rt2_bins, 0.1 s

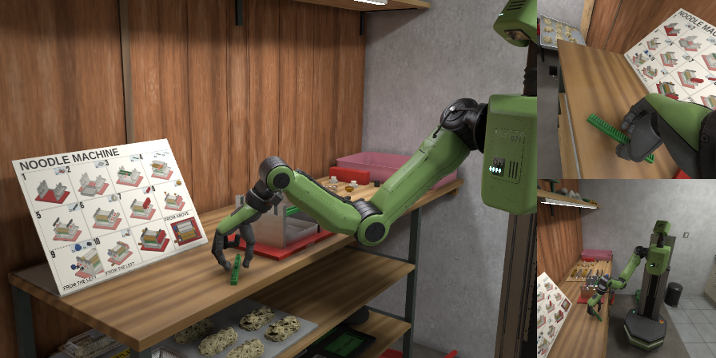R 632 -281 23, -6 4 -100, 90 -43 -7, 26, tips 15 26 125, 24 67 126, 6 67 125, -10 40 66. Base. Camera 1058 763 469, -43 -88 -22, -90 44 0

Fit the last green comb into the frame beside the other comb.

0 128 128 127 128 128 128 185 128 128 128 128 128 128 128 128 128 128 128 128 128 128 128
